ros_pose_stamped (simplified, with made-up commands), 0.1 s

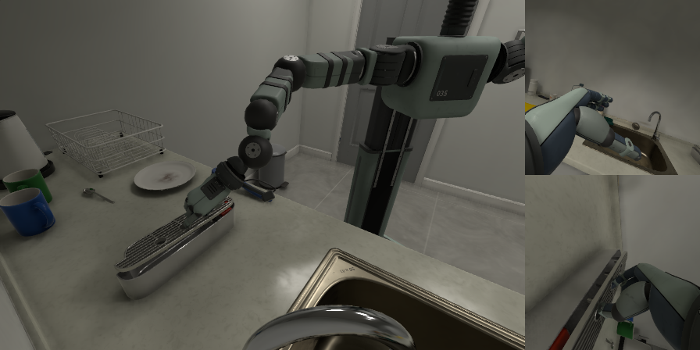R 366 -761 79, -35 -44 -83, 72 -69 6, 19, tips 14 18 104, 13 61 105, 5 38 53, -8 37 47. L 458 51 338, 3 -97 -25, -93 6 -35, 81, tips 13 10 103, 18 -89 104, 3 -89 105, -11 -90 102. Camera 807 -674 436, -86 12 -50, 14 99 0
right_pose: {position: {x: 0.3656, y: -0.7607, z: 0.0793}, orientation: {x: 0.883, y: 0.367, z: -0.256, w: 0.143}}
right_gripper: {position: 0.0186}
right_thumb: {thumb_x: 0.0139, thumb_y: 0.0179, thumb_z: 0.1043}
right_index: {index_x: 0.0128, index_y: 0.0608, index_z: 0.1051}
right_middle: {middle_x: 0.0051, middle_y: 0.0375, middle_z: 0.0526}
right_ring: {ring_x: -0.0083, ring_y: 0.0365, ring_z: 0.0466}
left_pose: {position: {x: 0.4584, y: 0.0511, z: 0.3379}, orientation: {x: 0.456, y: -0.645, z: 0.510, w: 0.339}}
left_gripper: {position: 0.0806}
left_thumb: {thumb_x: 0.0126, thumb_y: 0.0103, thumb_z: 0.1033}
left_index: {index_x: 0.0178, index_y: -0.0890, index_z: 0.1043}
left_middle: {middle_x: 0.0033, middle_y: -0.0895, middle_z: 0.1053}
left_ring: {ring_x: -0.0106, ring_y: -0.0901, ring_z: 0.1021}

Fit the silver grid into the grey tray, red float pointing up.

right_pose: {position: {x: 0.3671, y: -0.7608, z: 0.0749}, orientation: {x: 0.881, y: 0.375, z: -0.253, w: 0.141}}
right_gripper: {position: 0.0038}
right_thumb: {thumb_x: 0.0148, thumb_y: 0.0306, thumb_z: 0.1014}
right_index: {index_x: 0.0143, index_y: 0.0488, index_z: 0.1029}
right_middle: {middle_x: 0.0051, middle_y: 0.0376, middle_z: 0.0525}
right_ring: {ring_x: -0.0083, ring_y: 0.0366, ring_z: 0.0466}
left_pose: {position: {x: 0.4584, y: 0.0510, z: 0.3379}, orientation: {x: 0.456, y: -0.646, z: 0.511, w: 0.339}}
